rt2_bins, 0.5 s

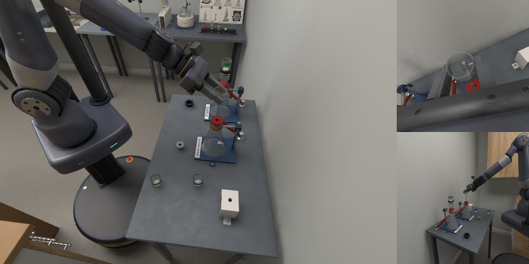R 407 397 286, 72 42 -56, 50 -86 0, 39. Camera 688 43 627, -48 45 -75, 68 74 1

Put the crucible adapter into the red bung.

0 128 127 119 128 128 128 190
